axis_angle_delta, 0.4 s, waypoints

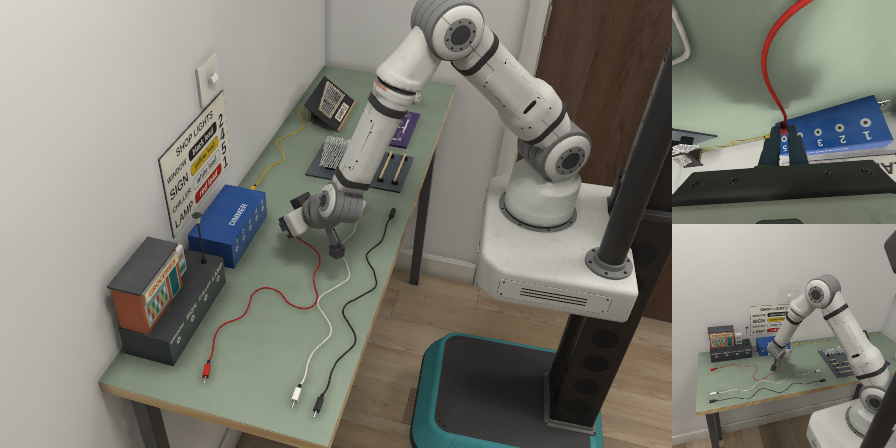R 579 153 57, 61 -41 -68, 56 83 0, 10. Camera 233 1211 971, 17 -75 -64, -97 -23 1

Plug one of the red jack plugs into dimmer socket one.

position: 1.0 8.1 -0.3; rotation: 0.00 0.00 1.00 24.8; gripper: 0.0
